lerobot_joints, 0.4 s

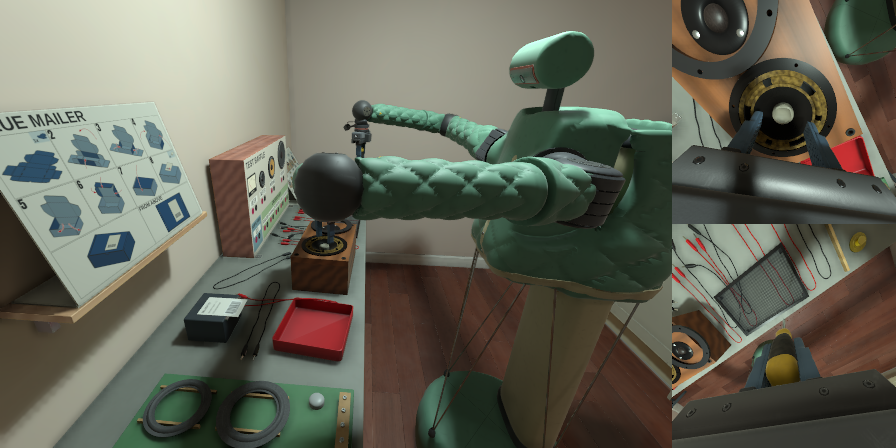R joints 118 85 -106 119 -82 98 -126, 590 -532 1138, 0 1 -100, -33 -94 -1, 29. L joints 97 27 -105 111 -88 76 -52, 671 -28 966, 0 0 -100, -71 71 0, 59. Torso joints 690. Base. Camera 495 952 1443, 13 -91 -40, -99 -14 1
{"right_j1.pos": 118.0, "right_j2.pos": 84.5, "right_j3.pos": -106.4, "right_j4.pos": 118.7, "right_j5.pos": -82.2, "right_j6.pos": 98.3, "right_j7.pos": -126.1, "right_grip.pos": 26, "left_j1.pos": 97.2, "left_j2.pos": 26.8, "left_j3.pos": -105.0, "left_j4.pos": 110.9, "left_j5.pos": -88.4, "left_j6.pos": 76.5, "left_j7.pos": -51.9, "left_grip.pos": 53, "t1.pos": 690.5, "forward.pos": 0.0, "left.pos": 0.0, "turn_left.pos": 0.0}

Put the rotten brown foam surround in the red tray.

{"right_j1.pos": 118.0, "right_j2.pos": 84.5, "right_j3.pos": -106.5, "right_j4.pos": 118.8, "right_j5.pos": -82.2, "right_j6.pos": 98.3, "right_j7.pos": -126.1, "right_grip.pos": 17, "left_j1.pos": 97.1, "left_j2.pos": 26.5, "left_j3.pos": -106.0, "left_j4.pos": 110.7, "left_j5.pos": -88.8, "left_j6.pos": 75.5, "left_j7.pos": -51.9, "left_grip.pos": 53, "t1.pos": 691.4, "forward.pos": 0.1, "left.pos": 0.0, "turn_left.pos": 0.0}
